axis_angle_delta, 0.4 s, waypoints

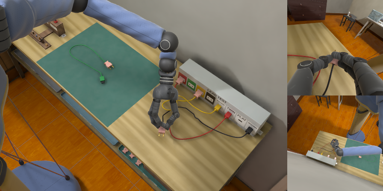R 114 -751 88, -78 9 -62, -6 97 23, 4, tips 0 -19 177, 15 -2 169, -15 18 177. Base. Camera -528 -655 1261, 56 -1 -83, -2 -100 0

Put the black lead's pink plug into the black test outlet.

position: 2.0 -2.9 0.1; rotation: 0.00 0.00 1.00 26.5; gripper: 0.0; thumb: 0.0 1.2 -0.5; index: 0.0 -0.1 0.0; middle: 0.0 -2.0 -0.8
base: 0.0 0.0 0.0
